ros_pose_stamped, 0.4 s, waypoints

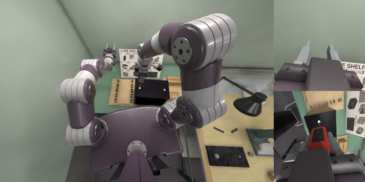R 344 -104 1202, 2 5 -100, 97 -23 1, 46. L 728 70 1154, 98 -22 2, -21 -98 -5, 48. Base. Camera 2 -11 1760, 41 -7 -91, -18 -98 0
right_pose: {position: {x: 0.3441, y: -0.1042, z: 1.2022}, orientation: {x: -0.785, y: -0.619, z: -0.023, w: 0.011}}
right_gripper: {position: 0.0462}
left_pose: {position: {x: 0.7277, y: 0.0702, z: 1.1538}, orientation: {x: 0.695, y: -0.093, z: 0.711, w: 0.060}}
left_gripper: {position: 0.0484}
base: {forward: 0.0000, left: 0.0000, turn_left: 0.000}

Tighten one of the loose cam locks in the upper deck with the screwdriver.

right_pose: {position: {x: 0.3439, y: -0.1039, z: 1.1901}, orientation: {x: -0.785, y: -0.619, z: -0.023, w: 0.011}}
right_gripper: {position: 0.0369}
left_pose: {position: {x: 0.7279, y: 0.0703, z: 1.1536}, orientation: {x: 0.695, y: -0.093, z: 0.711, w: 0.060}}
base: {forward: 0.0001, left: 0.0001, turn_left: 0.000}
